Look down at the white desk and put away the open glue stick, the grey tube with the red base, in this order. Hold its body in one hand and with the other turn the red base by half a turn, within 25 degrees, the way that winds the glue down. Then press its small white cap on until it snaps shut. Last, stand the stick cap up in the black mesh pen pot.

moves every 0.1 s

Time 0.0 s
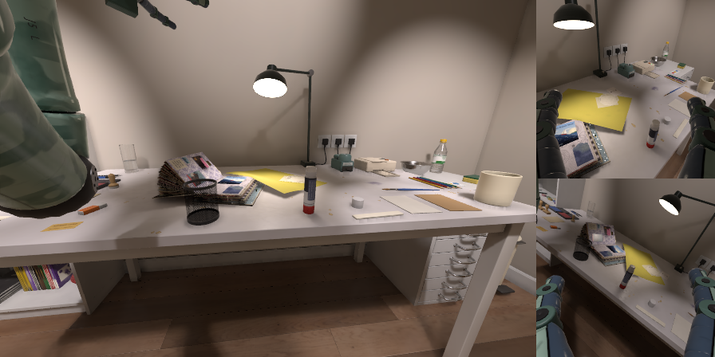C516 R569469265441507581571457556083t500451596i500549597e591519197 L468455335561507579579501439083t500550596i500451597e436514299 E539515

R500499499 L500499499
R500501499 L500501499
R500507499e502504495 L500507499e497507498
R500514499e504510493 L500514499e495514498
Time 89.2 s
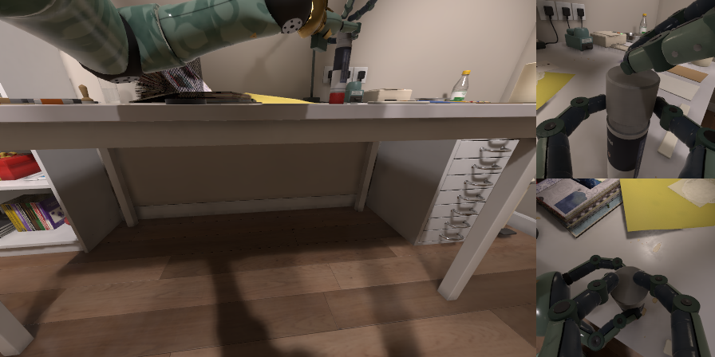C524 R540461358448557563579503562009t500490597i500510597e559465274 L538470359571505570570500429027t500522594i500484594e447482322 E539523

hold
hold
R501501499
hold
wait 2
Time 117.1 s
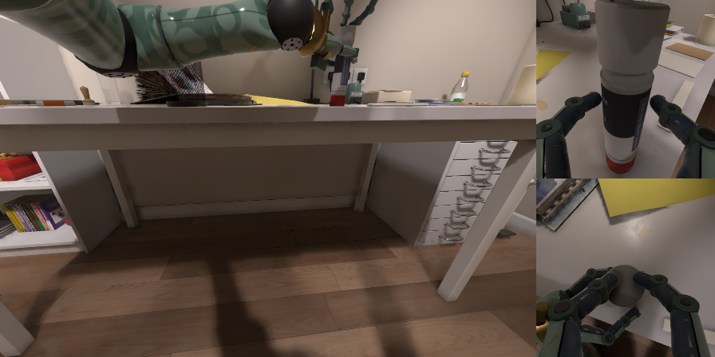C523 R540463359465569563588502547007t500491597i500509597e556459274 L539480358570515570570500429034t500523597i500478597e447480322 E539523

R500492496
R499489495t500502499
R499494495t500496501i500501500
R499510498t500495502i500503500
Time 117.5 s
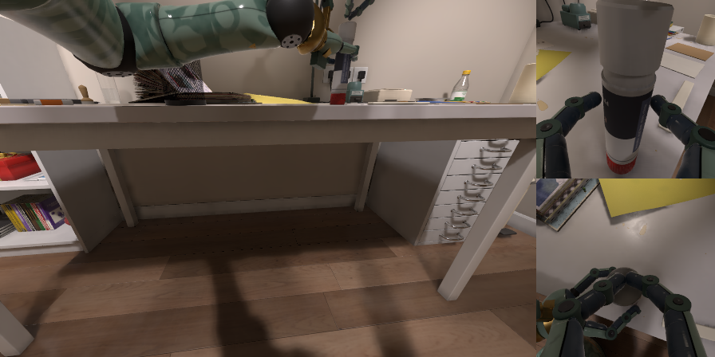C524 R540461358465571562588502547000t500494595i500505597e553455273 L539479358570515570570500429034t500523597i500478597e446480321 E539523

R500519501i500504500
R500505498
R501491495t500498501i500504501
R500489496t500497501
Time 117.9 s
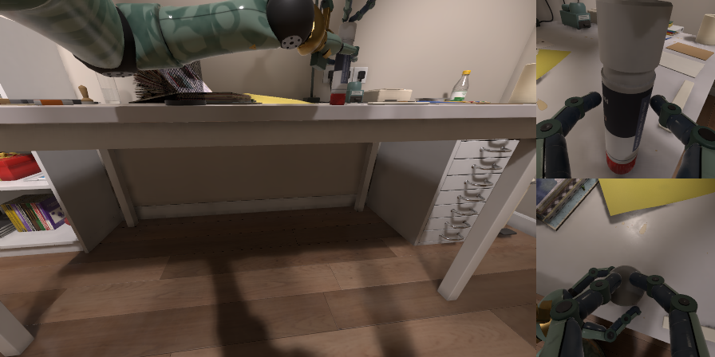C524 R540461358465571562588503547006t500492596i500508597e554457273 L539480358570515570570500429034t500523597i500478597e446480321 E539523

R499495495
R500510498
R501519501i500499500
R500505498i500499500
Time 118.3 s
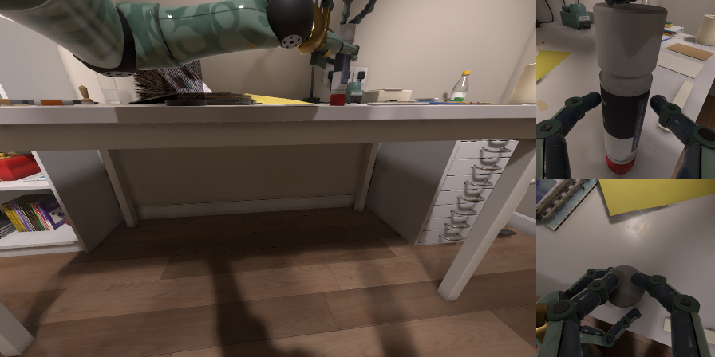C524 R540464359465570563588502547008t500490596i500509596e555459274 L539479358570515570570500429034t500523597i500478597e446480322 E539523

R501491495t500501500i500500501
R500490496
R499495496
R500510499
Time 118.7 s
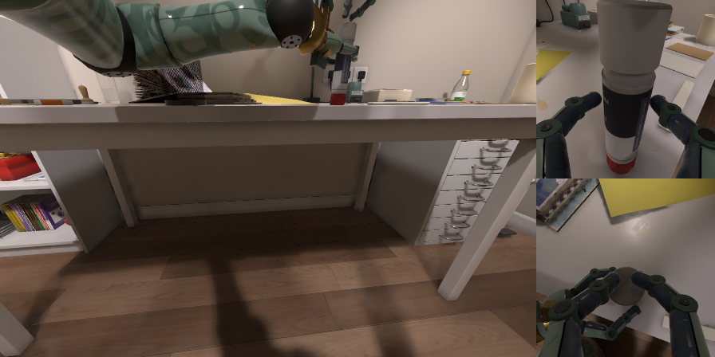C524 R540461358465571562588503547007t500491596i500509597e553455273 L539480358570515570570500429034t500523597i500478597e446480321 E539523

R500518500e510515503
R500505497e505503501
R501491494e492488499
R499490496
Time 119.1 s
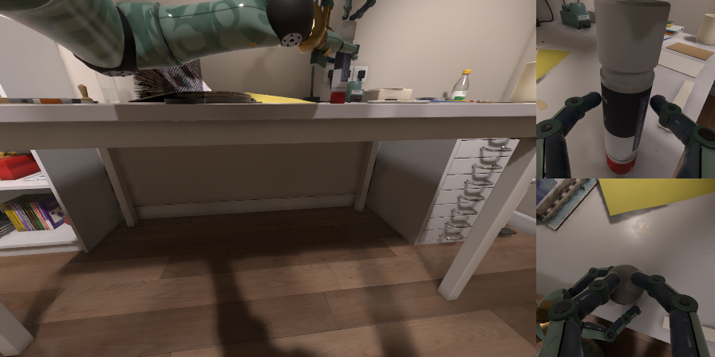C524 R540461358465571562588502547007t500491596i500509597e554456273 L539479358570515570570500429034t500523597i500478597e446480321 E539523

R499495496
R500510499
R500518500
R501505497
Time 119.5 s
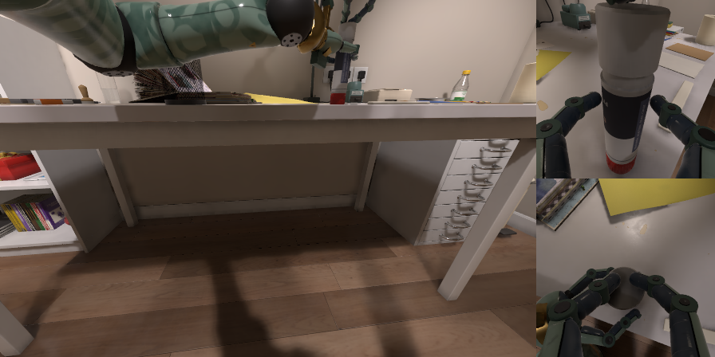C524 R540463359465570563588502547006t500491596i500508596e555458273 L539479358570515570570500429034t500523597i500478597e446480322 E539523

R501491495
R499489496
R499495495
R500510498
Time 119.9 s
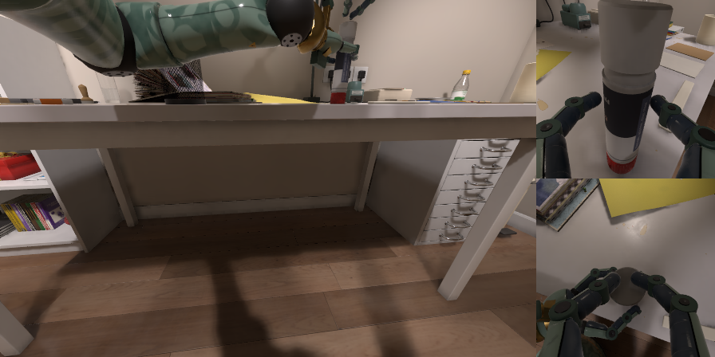C524 R540460358465571562588502547007t500491596i500509597e553455273 L539479358570515570570500429034t500523597i500478597e446480321 E539523

R500519501
R500504498
R501491495
R500489495i500502501
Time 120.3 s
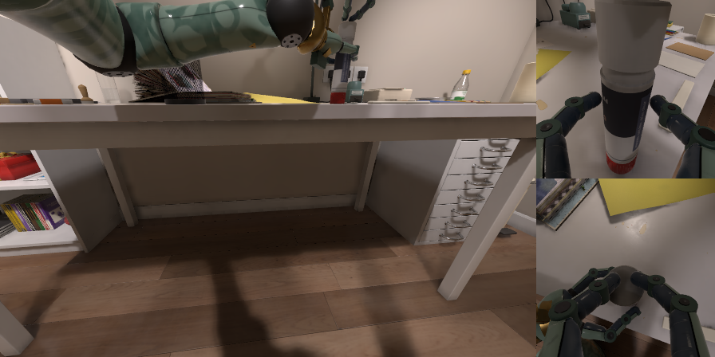C524 R540461358465571562588503547007t500491596i500509597e554456273 L539479358570515570570500429034t500523597i500478597e446480321 E539523

R499495495i500501500
R500510499
R500521501
R500516500
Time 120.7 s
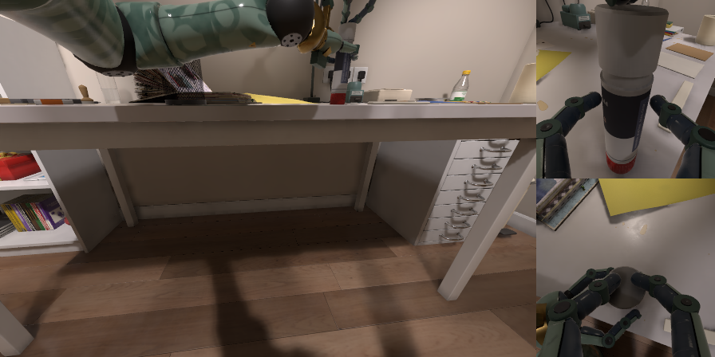C523 R540463359465569563588502547007t500491596i500509596e556458274 L539479358570515570570500429034t500523597i500478597e446480322 E539523

Ri500500501
Rt500499501
R501513501
hold
hold
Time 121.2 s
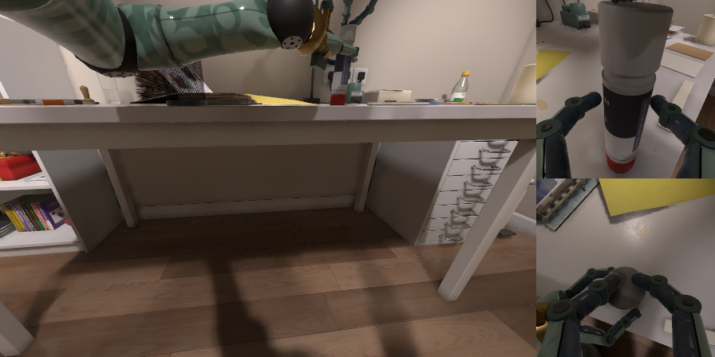C523 R540463359465569563588502547007t500491595i500509596e556459274 L539479358570515570570500429034t500523597i500478597e447480322 E539523

R501502498t500499502i500500502
R500495497
R499503499i500500502
R499511499
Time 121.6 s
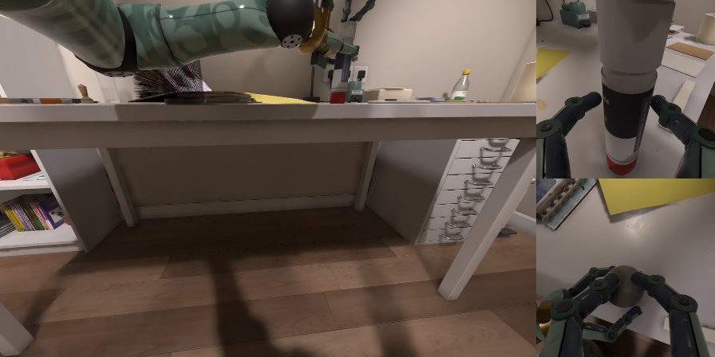C524 R540463359465570562588502547007t500490597i500508597e555457273 L539479358570515570570500429034t500523597i500478597e446480321 E539523

R501503497
R500496496t500500499
R499503499i500501500
R500511500
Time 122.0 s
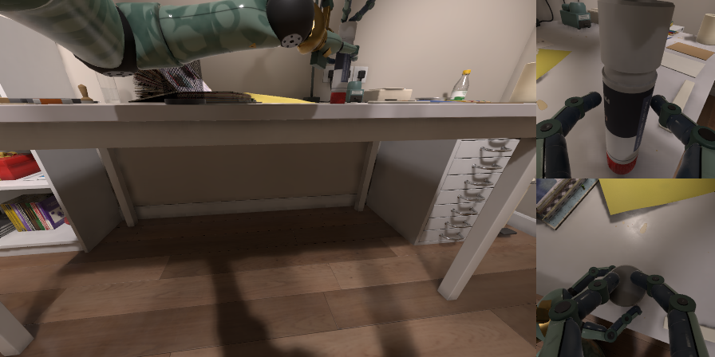C524 R540463358465570562588502547006t500490596i500507597e555457273 L539479358570515570570500429034t500523597i500478597e446480321 E539523

R500503497
R500495495
R500502498t500500501
R500511500
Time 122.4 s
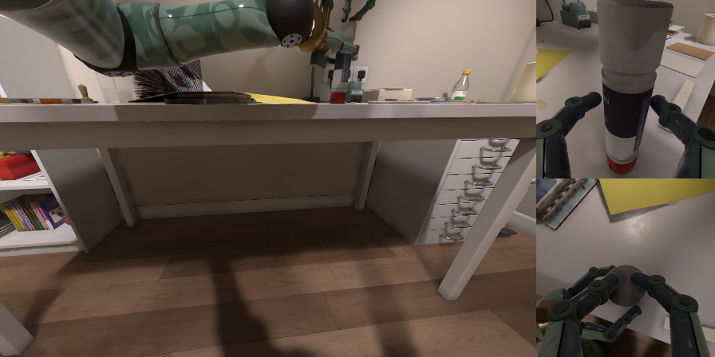C524 R540463358465570562588502547007t500490596i500508596e555458273 L539479358570515570570500429034t500523597i500478597e446480321 E539523

R500503497
R501495495
R500503499
R499511500
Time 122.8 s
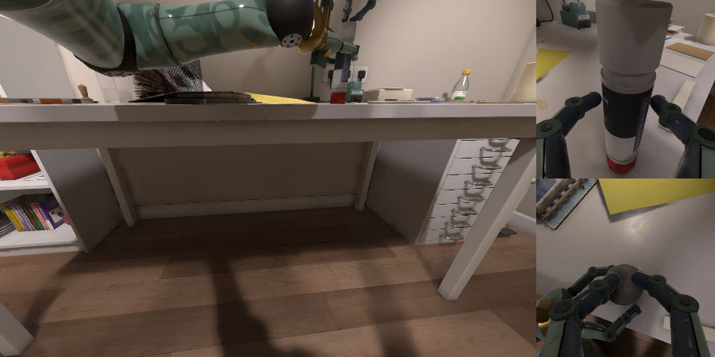C524 R540463358465570562588502547007t500491597i500509597e555458273 L539479358570515570570500429034t500523597i500478597e446480321 E539523

R500503497
R501495496
R500502499
R499511500
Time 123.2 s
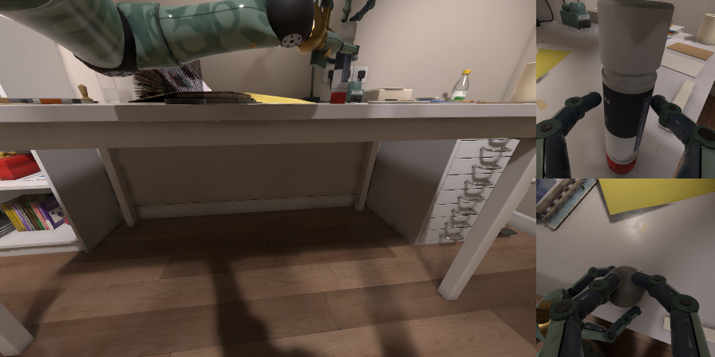C524 R540462358465571562588503547007t500491597i500509597e555457273 L539479358570515570570500429034t500523597i500478597e446480321 E539523

R500503497
R501495495
R500502498
R500511500
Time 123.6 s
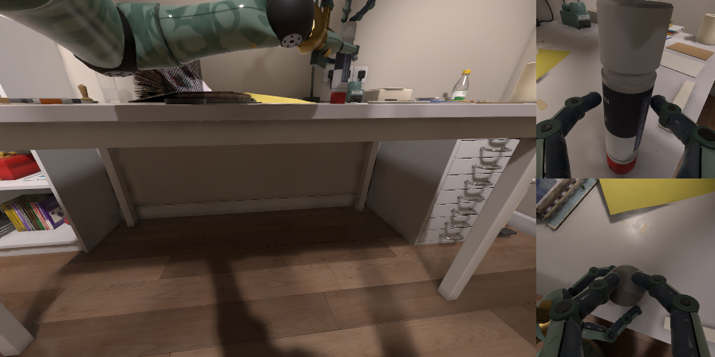C524 R540463358465570562588502547007t500491597i500509597e555458273 L539479358570515570570500429034t500523597i500478597e446480321 E539523

R501503497
R501495496
R500502499
R499511499
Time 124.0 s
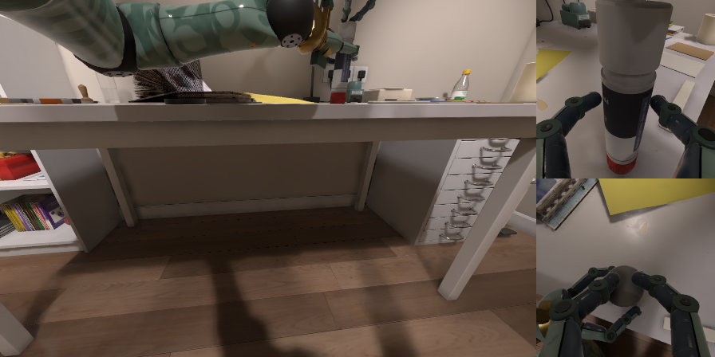C524 R540462358465571562588503547008t500491597i500509597e554457273 L539479358570515570570500429034t500523597i500478597e446480321 E539523

R500503497
R501495496
R500502499
R500511499
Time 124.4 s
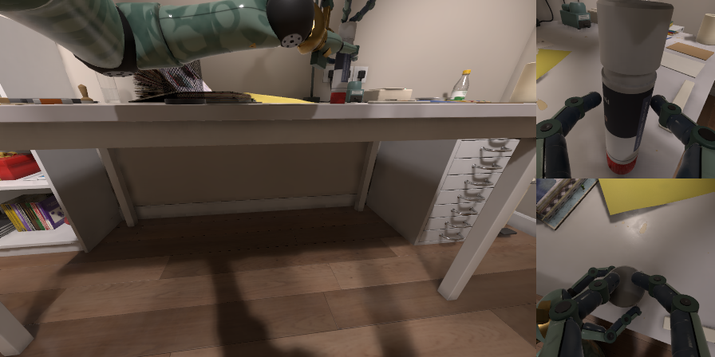C524 R540462358465571562588503547007t500491597i500509597e554457273 L539479358570515570570500429034t500523597i500478597e446480321 E539523

R500502496
R501494495
R500502499
R499511500e503505501
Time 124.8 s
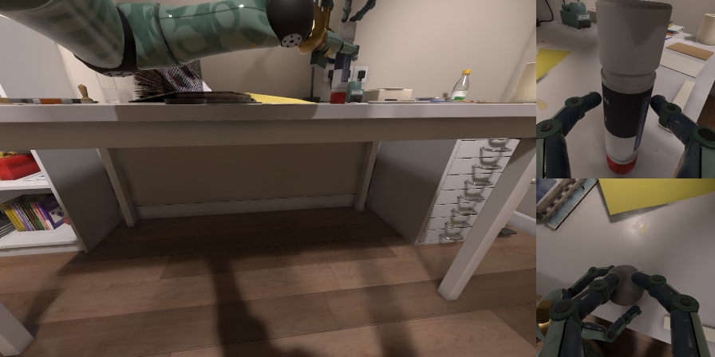C524 R540462358465571562588503547007t500491597i500509597e555458273 L539479358570515570570500429034t500523597i500478597e446480321 E539523

R500502497
R501495495
R500502498
R499511500
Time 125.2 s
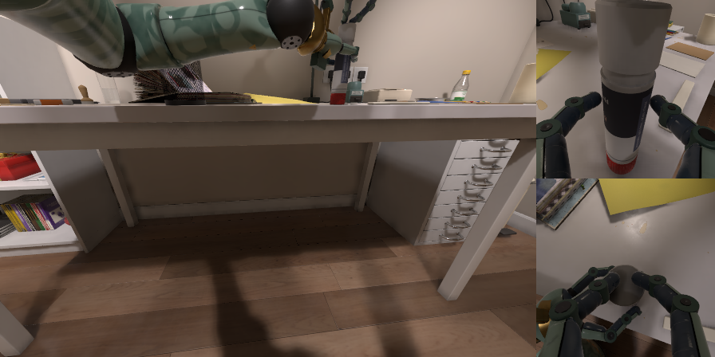C524 R540463358465570562588502547007t500491597i500509597e556458273 L539480358570515570570500429034t500523597i500478597e446480321 E539523

R500502497
R501494495
R500502499
R499511500
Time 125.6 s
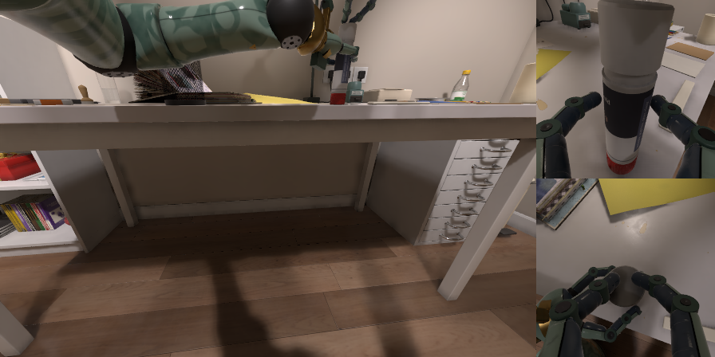C524 R540463358465570562588503547007t500491597i500509597e555458273 L539480358570515570570500429034t500523597i500478597e446480321 E539523

R500502497
R501494495
R500502498
R499513500
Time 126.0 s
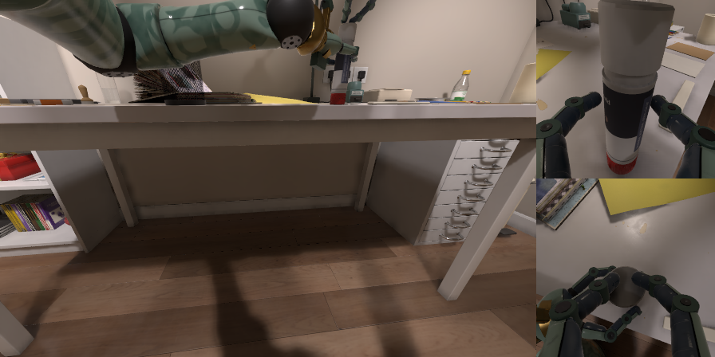C524 R540463358465571562588502547007t500491597i500509597e555458273 L539480358570515570570500429034t500523597i500478597e446480321 E539523

R500513500
R501513500
hold
Ri500499501
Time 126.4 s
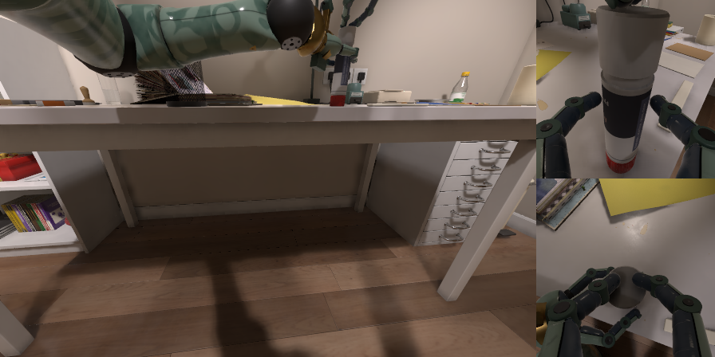C523 R540464359465569563588502547008t500491596i500510596e556459274 L539480358570515570570500429034t500523597i500478597e447480322 E539523

R501510500
R501500498
R501493497i500499502
R499501498
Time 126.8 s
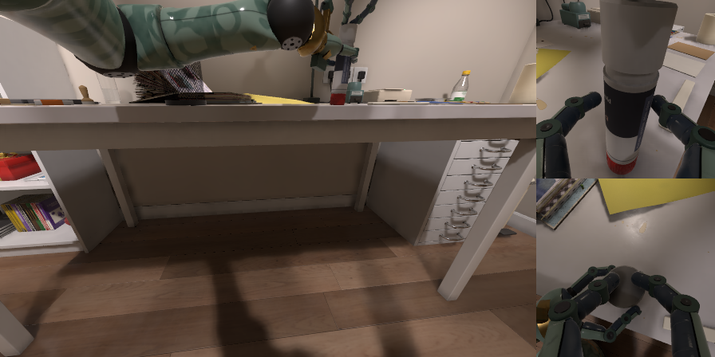C524 R540463358465571562588503547007t500491597i500509597e555457273 L539480358570516570570500429034t500523597i500478597e446480321 E539523

R499511499
R500502497i500500499
R500493495
R499502498
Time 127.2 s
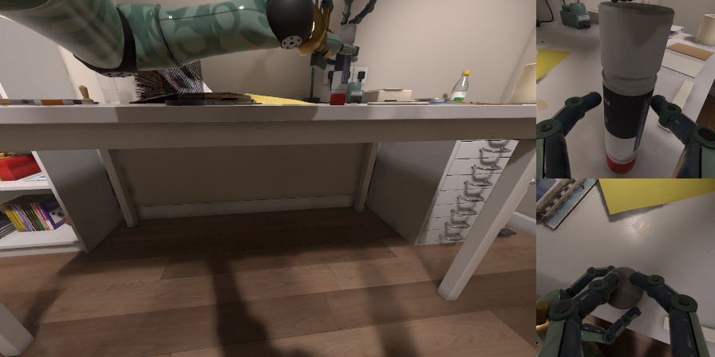C524 R540463358465571562588502547006t500491597i500508596e555457273 L539480358570515570570500429034t500523597i500478597e446480321 E539523

R500512499
R501502497
R501493496i500500501
R500502499
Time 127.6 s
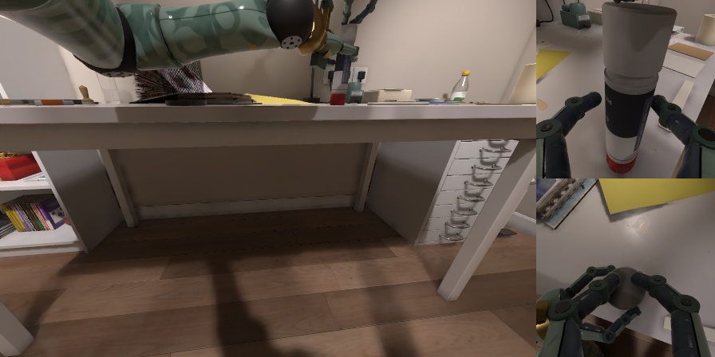C524 R540463358465571562588503547007t500491597i500509596e555457273 L539480358570515570570500429034t500523597i500478597e446480321 E539523

R499512500
R501502497
R501493495
R500502498
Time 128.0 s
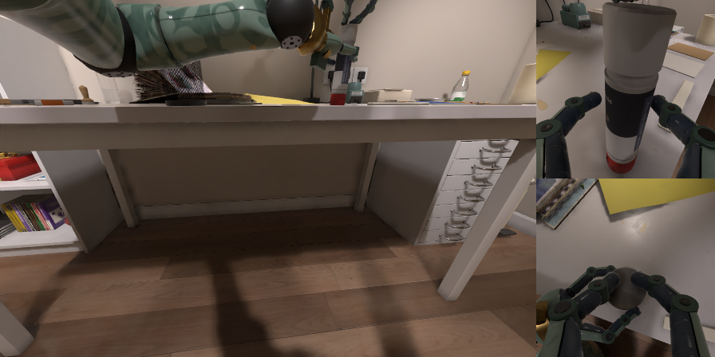C524 R540463358465571562588503547007t500491597i500509597e555457273 L539480358570515570570500429034t500523597i500478597e446480321 E539523

R499512500
R500502497
R501493495
R500501499
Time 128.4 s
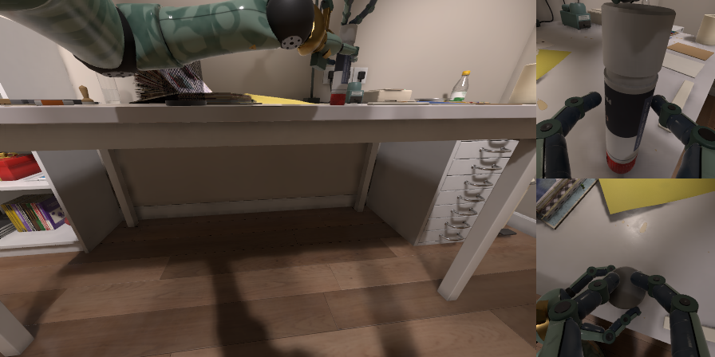C524 R540463358465570562588502547007t500491597i500508597e555458273 L539480358570515570570500429034t500523597i500478597e446480322 E539523

R499512500
R500502497
R502493495
R500501498
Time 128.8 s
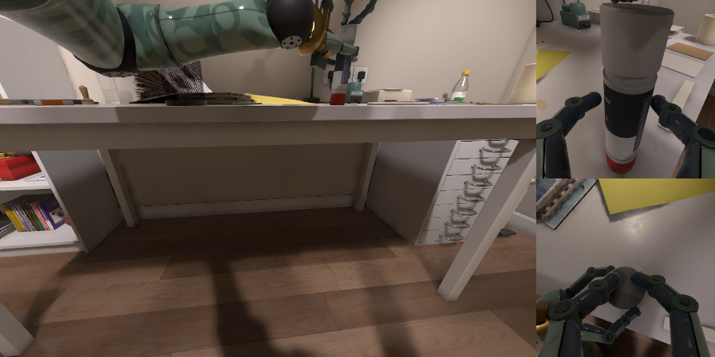C524 R540463358465570562588502547007t500491597i500508597e554457273 L539480358570515570570500429034t500523597i500478597e446480322 E539523

R499512499
R500502497
R501493495
R500501499
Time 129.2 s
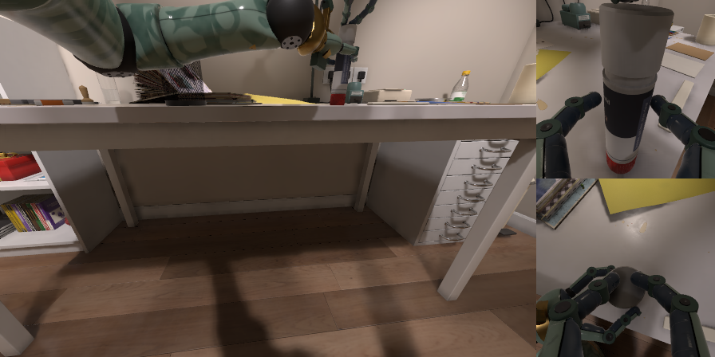C524 R540463358465571562588503547007t500491597i500509597e555458273 L539480358570515570570500429034t500523597i500478597e446480321 E539523

R500512500
R500502497
R501493495
R499501498
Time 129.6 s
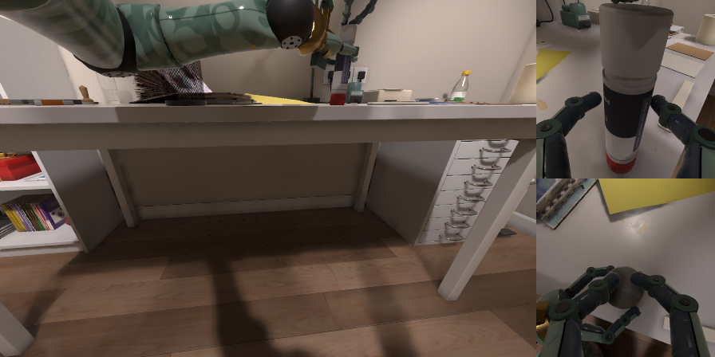C524 R540464358465570562588502547007t500491597i500508597e554457273 L539480358570515570570500429034t500523597i500478597e446480322 E539523

R499512499
R501502497
R501492495
R499501498
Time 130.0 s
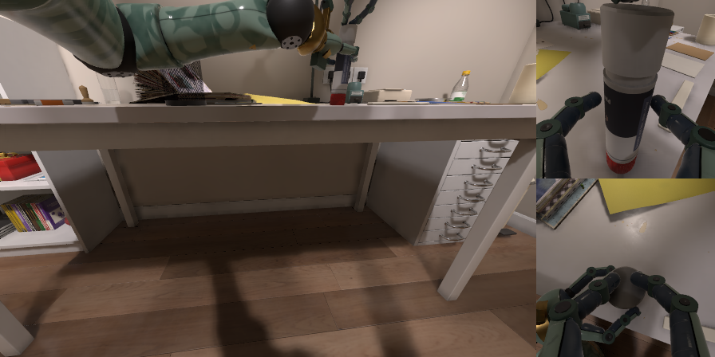C524 R540463358465571562588503547007t500491597i500509597e554457273 L539480358570515570570500429034t500523597i500478597e446480321 E539523

R499512499
R501503497
R502492496
R500501499
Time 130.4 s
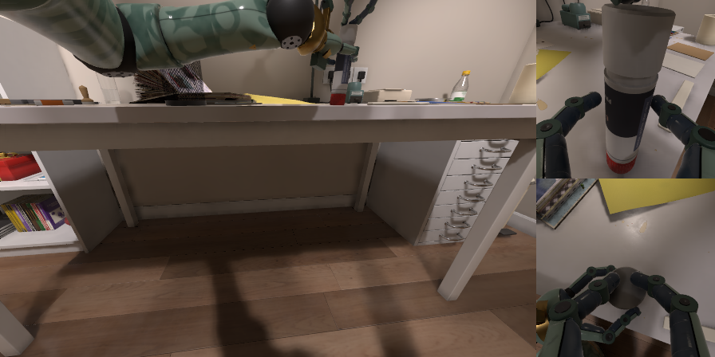C524 R540464358465570562588503547007t500491597i500508597e554457273 L539480358570515570570500429034t500523597i500478597e446480322 E539523

R499512499
R500503497
R501492495
R500501498
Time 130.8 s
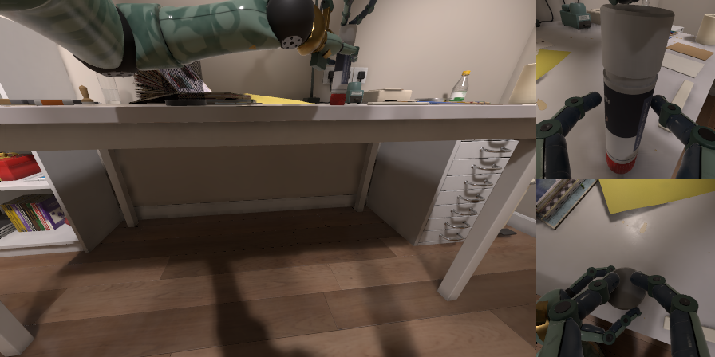C524 R540463358465571562588503547007t500491597i500509597e554458273 L539480358570515570570500429034t500523597i500478597e446480321 E539523

R500512499e506509500
R500503497e502499501
R501492495
R500501499
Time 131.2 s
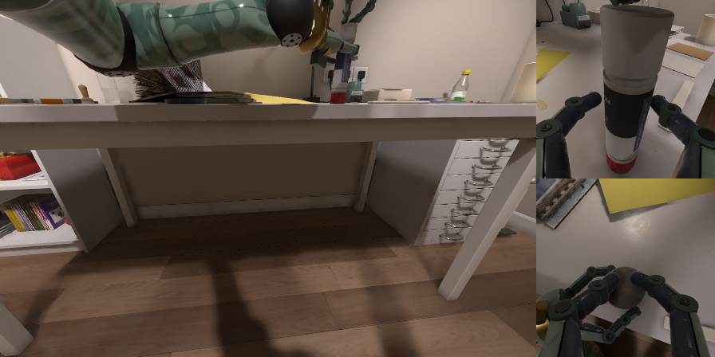C524 R540462358465571562588502547007t500491597i500509597e555456273 L539479358570515570570500429034t500523597i500478597e446480321 E539523

R499514500
R500515500
hold
hold
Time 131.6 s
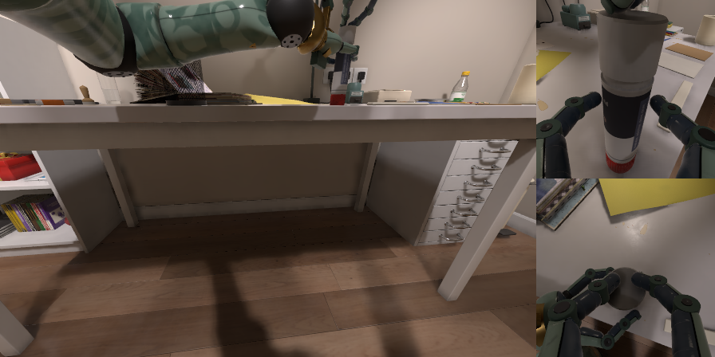C523 R540464359465569563588502547007t500491596i500509596e557459274 L539479358570515570570500429034t500523597i500478597e447480322 E539523

hold
R501501498
R501493496
R500501498
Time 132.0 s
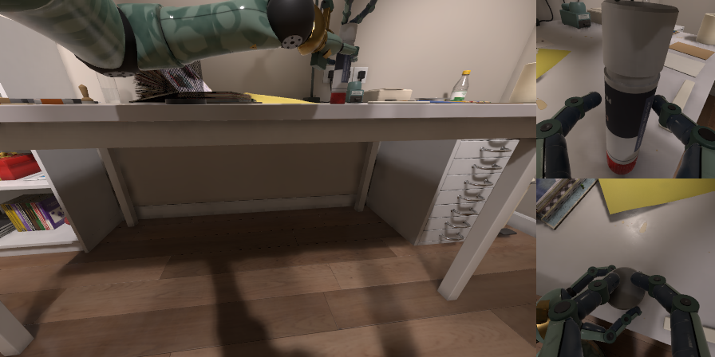C524 R540463358465570562588503547007t500491597i500509597e555457273 L539479358570516569570500429034t500523597i500478597e446480322 E539523

R499511499
R500502497
R501493495
R500502498
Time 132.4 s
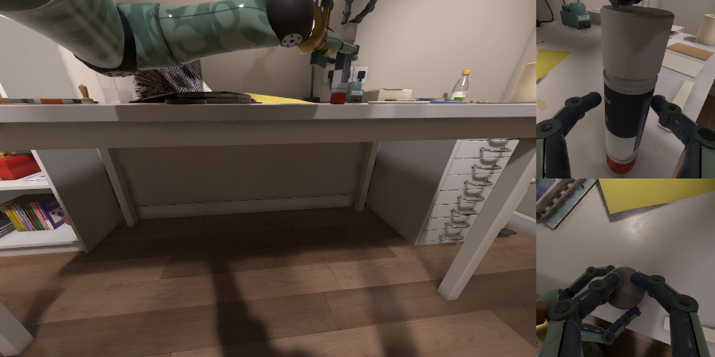C524 R540463358465571562588503547007t500491597i500509597e555457273 L539479358570515570570500429034t500523597i500478597e446480322 E539523

R499512499
R500502497
R501493496
R500502499
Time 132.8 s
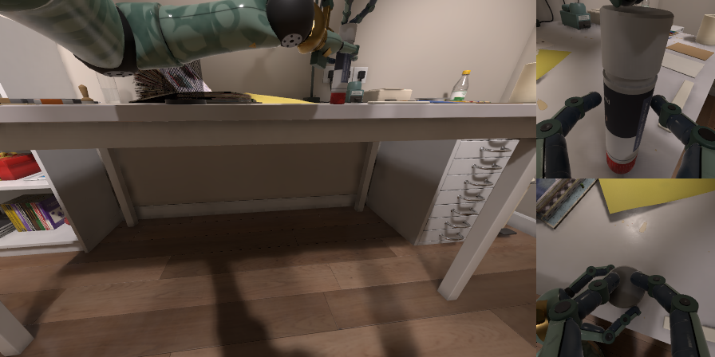C524 R540463358465571562588503547007t500491597i500509597e555457273 L539479358570515570570500429034t500523597i500478597e446480321 E539523

R499512499
R500502497
R501493496
R500501499
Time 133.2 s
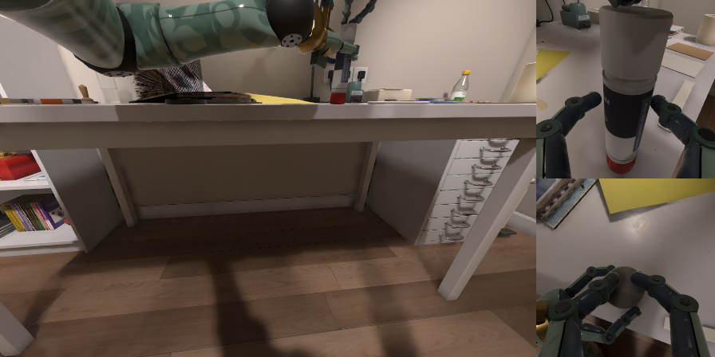C524 R540463358465571562588503547007t500491597i500509597e555457273 L539479358570515570570500429034t500523597i500478597e446480322 E539523

R499512499
R500503497
R501493496
R500501499
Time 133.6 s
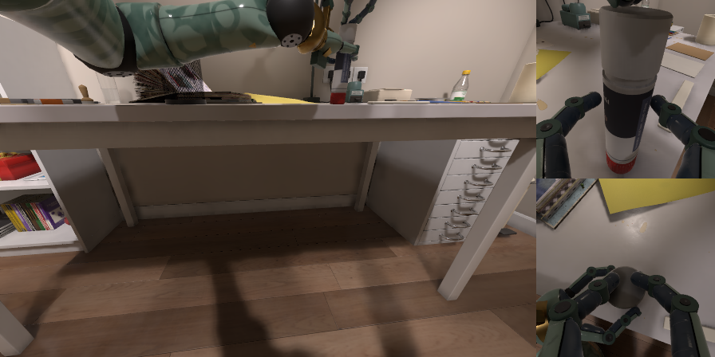C524 R540463358465571562588503547007t500491597i500509597e555457273 L539479358570515570570500429034t500523597i500478597e446480322 E539523

R499512499
R501503497
R501493495
R500501499
